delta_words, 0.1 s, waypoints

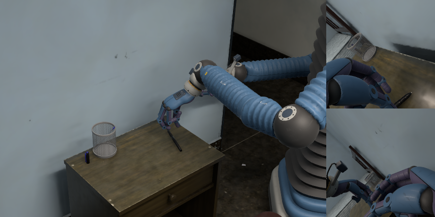R 187 977 1657, -17 -1 -98, -98 0 17, 24, tips 15 22 144, 24 61 142, 6 61 142, -9 32 70. L 58 1030 1519, -4 100 5, 94 2 34, 23, tips 15 -22 144, 24 -60 142, 6 -60 142, -9 -32 71. Camera 1560, 1 54 84, 100 -2 0

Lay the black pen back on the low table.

R up 1 tipright 1 open 1t500499500i500500501m500500500r500500500 L right 29 up 56 near 8 tipaway 2 tipleft 9 close 1t500499500i500500499m500500500r500500500
